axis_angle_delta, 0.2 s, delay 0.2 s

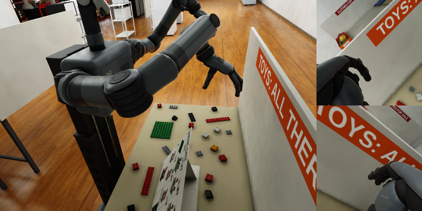R 537 50 1238, 0 0 -100, 100 0 0, 96, tips 17 -13 122, 29 106 123, 6 107 125, -18 107 121. L 400 447 1320, 0 0 -100, -100 6 0, 40, tips 17 -5 121, 27 -80 114, 6 -44 75, -13 -41 67. Base. Camera 590 -631 1606, -36 76 -55, 92 37 -9

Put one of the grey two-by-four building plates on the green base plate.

right position: 0.0 0.1 0.0
left position: -4.4 2.3 -9.9; rotation: -0.02 0.00 -1.00 12.6; gripper: 2.7; thumb: 0.0 -1.0 -0.9; index: 0.0 0.6 -0.5; middle: 0.0 0.0 -0.1; ring: 0.0 0.0 -0.1
base: 0.0 0.0 0.0
